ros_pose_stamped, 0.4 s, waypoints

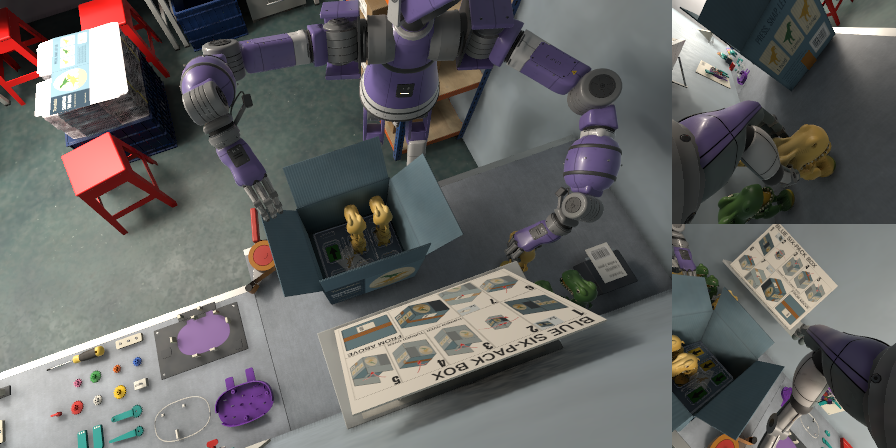R 468 -372 1315, 17 0 -99, 81 57 14, 96, tips 15 -36 106, 21 130 107, 4 130 109, -13 131 104. L 528 332 978, 22 15 -96, -21 97 10, 48, tips 15 -13 124, 21 -74 125, 4 -79 125, -12 -71 122. Base. Camera 839 -136 2097, -34 -7 -94, -1 100 -8
right_pose: {position: {x: 0.4682, y: -0.3725, z: 1.3150}, orientation: {x: 0.460, y: 0.884, z: 0.040, w: 0.076}}
right_gripper: {position: 0.0960}
right_thumb: {thumb_x: 0.0147, thumb_y: -0.0363, thumb_z: 0.1062}
right_index: {index_x: 0.0209, index_y: 0.1296, index_z: 0.1070}
right_middle: {middle_x: 0.0036, middle_y: 0.1300, middle_z: 0.1086}
right_ring: {ring_x: -0.0128, ring_y: 0.1311, ring_z: 0.1044}
left_pose: {position: {x: 0.5279, y: 0.3324, z: 0.9779}, orientation: {x: -0.096, y: 0.986, z: 0.063, w: 0.120}}
left_gripper: {position: 0.0481}
left_thumb: {thumb_x: 0.0150, thumb_y: -0.0133, thumb_z: 0.1243}
left_index: {index_x: 0.0214, index_y: -0.0739, index_z: 0.1255}
left_middle: {middle_x: 0.0041, middle_y: -0.0790, middle_z: 0.1254}
left_ring: {ring_x: -0.0120, ring_y: -0.0711, ring_z: 0.1219}
base: {forward: 0.0000, left: 0.0000, turn_left: 0.000}

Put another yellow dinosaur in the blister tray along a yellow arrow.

right_pose: {position: {x: 0.4683, y: -0.3724, z: 1.3150}, orientation: {x: 0.458, y: 0.885, z: 0.040, w: 0.075}}
right_thumb: {thumb_x: 0.0146, thumb_y: -0.0359, thumb_z: 0.1067}
right_index: {index_x: 0.0209, index_y: 0.1301, index_z: 0.1069}
right_middle: {middle_x: 0.0034, middle_y: 0.1295, middle_z: 0.1084}
right_ring: {ring_x: -0.0130, ring_y: 0.1307, ring_z: 0.1038}
left_pose: {position: {x: 0.5278, y: 0.3325, z: 0.9798}, orientation: {x: -0.097, y: 0.987, z: 0.061, w: 0.117}}
left_gripper: {position: 0.0337}
left_thumb: {thumb_x: 0.0161, thumb_y: -0.0336, thumb_z: 0.1214}
left_index: {index_x: 0.0203, index_y: -0.0599, index_z: 0.1225}
left_middle: {middle_x: 0.0039, middle_y: -0.0694, middle_z: 0.1234}
left_ring: {ring_x: -0.0120, ring_y: -0.0692, ring_z: 0.1220}
base: {forward: 0.0000, left: 0.0003, turn_left: 0.000}
